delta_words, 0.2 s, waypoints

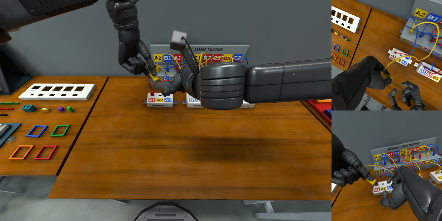R 3 260 326, -64 71 30, 41 -1 91, 15, tips 17 25 107, 17 68 107, 7 44 74, -10 40 66, -21 39 59. L -46 226 350, 60 74 -29, 65 -67 -36, 0, tips 15 -38 124, 16 -56 126, 7 -45 63, -10 -43 56, -22 -41 51. Base. Head 0 36. Camera 426, 0 76 65, 100 0 0

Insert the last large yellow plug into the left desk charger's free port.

R right 12 up 2 ccw 1 open 1t500500500i500500500m500500500r500500500l499500500 L right 3 up 30 away 11 tipaway 6 cw 8 tipleft 4t501487496i502513495m500500501r500500500l500500500 B500500500 E499500
